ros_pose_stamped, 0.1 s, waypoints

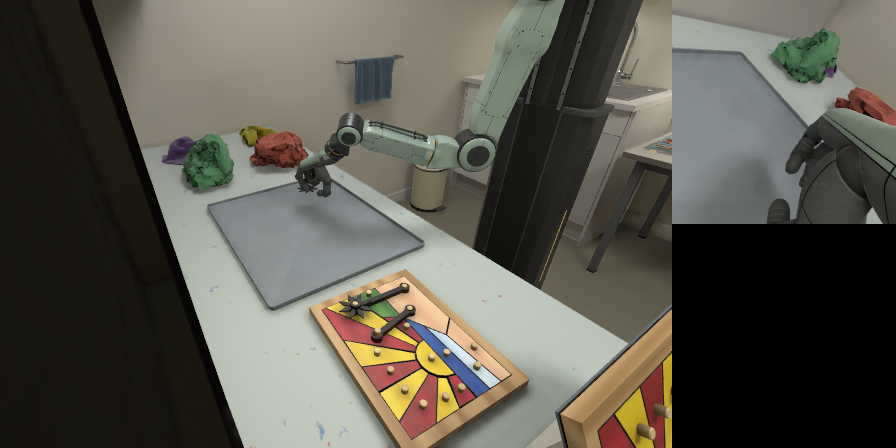R 482 -350 59, 1 -3 -100, 34 -94 3, 20, tips 22 29 129, 23 83 130, 8 53 89, -13 48 80. Base. Camera 940 547 566, -44 -73 -53, -85 52 -2
pose: {position: {x: 0.4823, y: -0.3501, z: 0.0589}, orientation: {x: 0.985, y: 0.171, z: 0.003, w: 0.014}}
gripper: {position: 0.0196}
thumb: {thumb_x: 0.0224, thumb_y: 0.0293, thumb_z: 0.1289}
index: {index_x: 0.0226, index_y: 0.0833, index_z: 0.1303}
middle: {middle_x: 0.0080, middle_y: 0.0526, middle_z: 0.0892}
ring: {ring_x: -0.0133, ring_y: 0.0483, ring_z: 0.0796}
base: {forward: 0.0000, left: 0.0000, turn_left: 0.000}

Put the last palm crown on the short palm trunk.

pose: {position: {x: 0.4519, y: -0.4427, z: 0.0545}, orientation: {x: 0.983, y: 0.180, z: 0.003, w: 0.017}}
gripper: {position: 0.0204}
thumb: {thumb_x: 0.0225, thumb_y: 0.0295, thumb_z: 0.1289}
index: {index_x: 0.0227, index_y: 0.0835, index_z: 0.1303}
middle: {middle_x: 0.0081, middle_y: 0.0528, middle_z: 0.0892}
ring: {ring_x: -0.0133, ring_y: 0.0485, ring_z: 0.0793}
base: {forward: 0.0001, left: 0.0000, turn_left: 0.000}
